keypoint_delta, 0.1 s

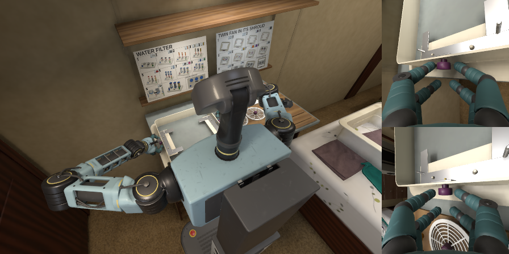R 152 783 803, -13 76 -64, -33 57 75, 32, tips 18 -24 131, 19 23 131, -19 16 129, -19 -16 129. L -237 785 637, 28 69 66, 33 58 -75, 31, tips 19 22 130, 19 -25 131, -19 -15 129, -19 15 128. Base. Camera 828, -4 72 70, 100 6 0

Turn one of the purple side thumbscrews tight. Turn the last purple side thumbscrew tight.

R500500500498502504501497497t501501500i500500500m500506502r500494501 L500500501498498502501503495t500500501i500502500m500494502r500507503 B500500500
